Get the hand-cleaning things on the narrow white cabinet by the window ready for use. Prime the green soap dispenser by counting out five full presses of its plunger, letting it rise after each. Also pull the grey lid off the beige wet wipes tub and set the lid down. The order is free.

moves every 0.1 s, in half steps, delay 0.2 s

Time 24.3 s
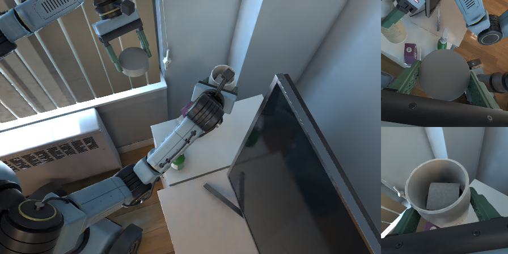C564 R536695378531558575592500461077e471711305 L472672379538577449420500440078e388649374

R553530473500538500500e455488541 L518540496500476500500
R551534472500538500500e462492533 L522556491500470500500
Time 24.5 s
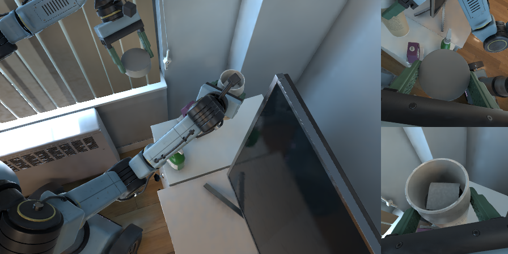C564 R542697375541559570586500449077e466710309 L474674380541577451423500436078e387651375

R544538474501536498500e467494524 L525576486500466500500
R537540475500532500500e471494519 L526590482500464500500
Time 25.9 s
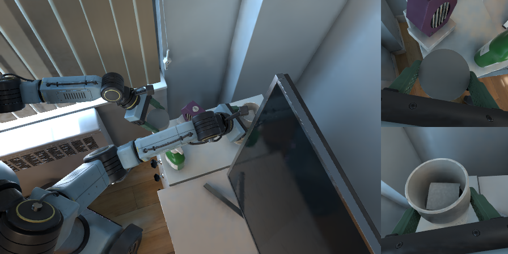C564 R560724365569559541551500414077e452708318 L485745373563577491486500401078e378693364

R499520497 L499542502
R498516499 L498528499
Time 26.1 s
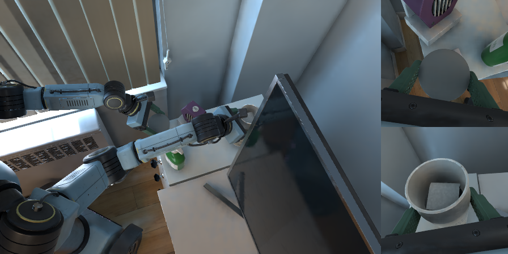C564 R560727365570559541550500414077e452709318 L485753373563577493489500401078e379696360

R498508499 L498514499
L498510499
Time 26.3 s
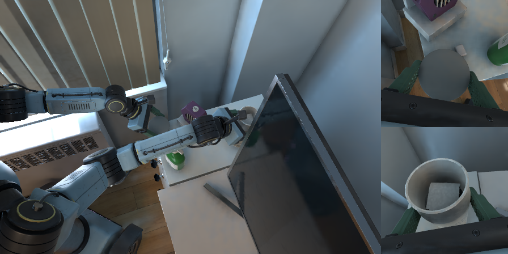C564 R560730364570559541550500414077e452709317 L485757373563577494490500400078e380697358

hold
hold
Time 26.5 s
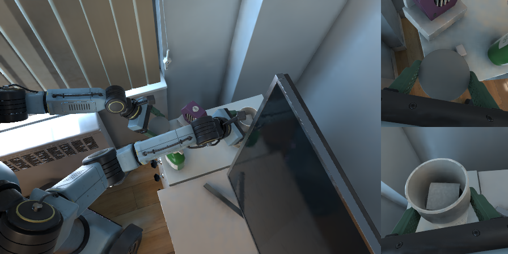C564 R559730364570559541550500414077e451709317 L485757373563577493490500400078e381696357

Le501496503
Le501490509
Le501488513
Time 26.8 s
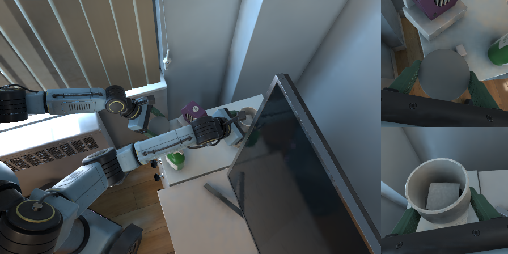C564 R559730364570559541550500414077e451709317 L485757373563577493490500400078e381696357

Le501488513
Le502486511
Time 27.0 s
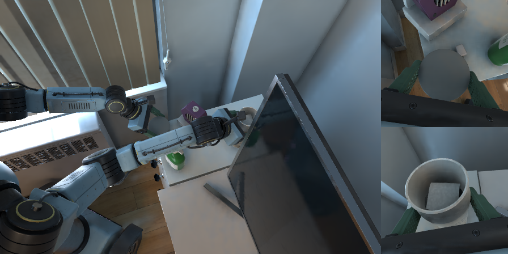C564 R559730364570559541550500414077e451709317 L485757373563577493490500400078e381695358

L503506503
L509502505
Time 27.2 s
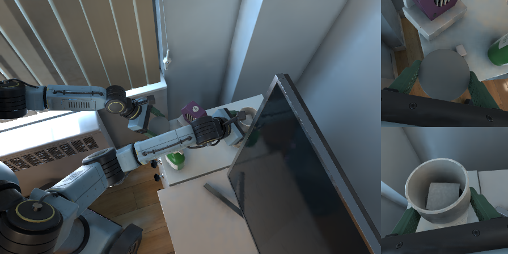C564 R559730364570559541550500414077e451709317 L486757373563577493490499400078e381694360

L513502505
L513504505
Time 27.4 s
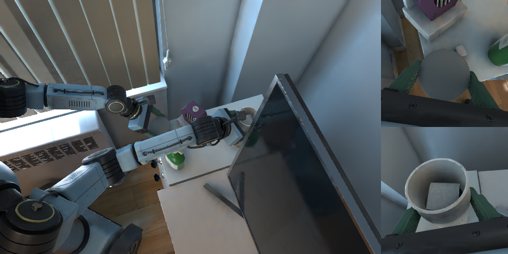C564 R559730364570559541550500414077e451709317 L486757373563577493490499401078e382692361

Le516488491
L504506501
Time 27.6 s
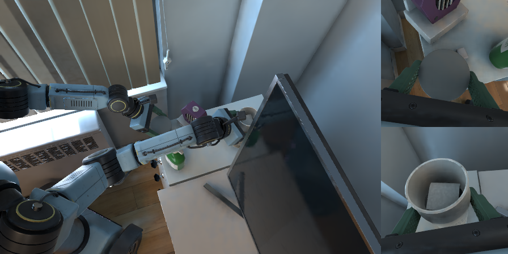C564 R559730364570559541550500414077e451709317 L487757373563577493490499400078e384691359

hold
L499506502502498501500
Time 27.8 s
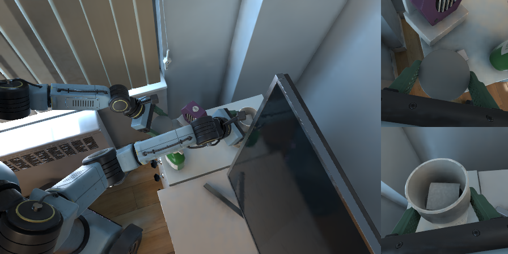C564 R559730364570559541550500414077e451709317 L488757374563577493490499400078e386690358

hold
hold
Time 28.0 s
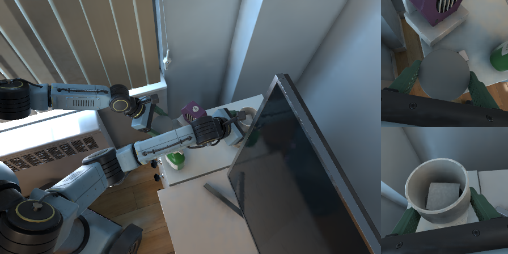C564 R559730364570559541550500414077e451709317 L488757374563577493490500400078e386689358

R502502501500500500533 L498506499502500501522
hold
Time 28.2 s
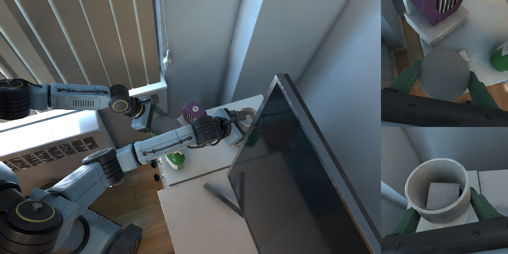C564 R559730364570559541550500414077e451709317 L488757374563577494491500400078e386689358

L500504500
hold
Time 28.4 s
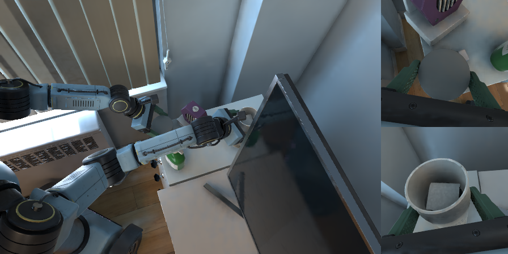C564 R559730364570559541550500414091e451709317 L488758374563577494491500400089e386690358

hold
R495486496 L497484503
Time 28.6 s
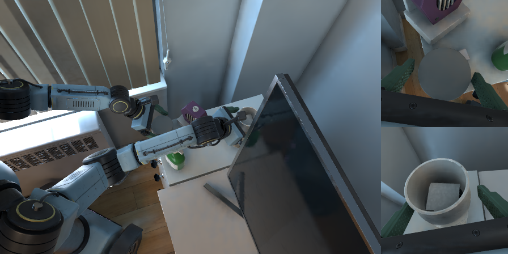C564 R559730364570559541550500414110e451709317 L488758374563577494491500400100e386690358

R486464493 L490466503
R478440490 L480446503
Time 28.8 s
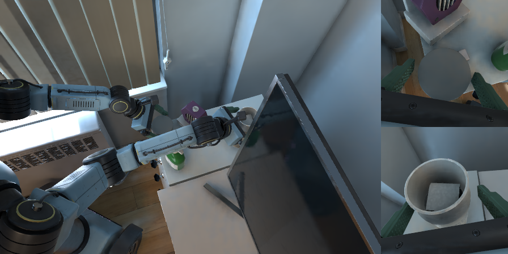C564 R559730364570559541550500414110e451709317 L488758374563577494491500400100e386690358

R475426486e484492515 L471434502
R474416484e487488517 L466426500e446506546
